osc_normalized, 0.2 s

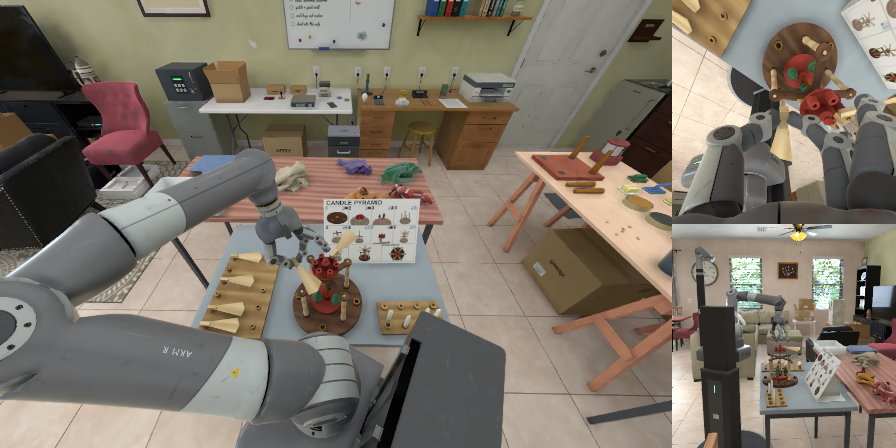R 293 -223 308, -24 0 -97, -40 -91 10, 5, tips 0 -16 175, 30 100 175, 0 13 177, -30 94 176. Base. Head -61 44. Camera -20 85 863, 35 -62 -70, -87 -49 0

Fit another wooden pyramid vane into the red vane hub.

[-0.249, -0.097, 0.092, -0.013, 0.009, -0.173, 1.00, 0.000, 0.000, 0.000, 0.000, 0.000, 0.000, 0.000, 0.000, 0.000, 0.000, 0.000, 0.000, 0.000, 0.000, 0.000, 0.000, 0.000]
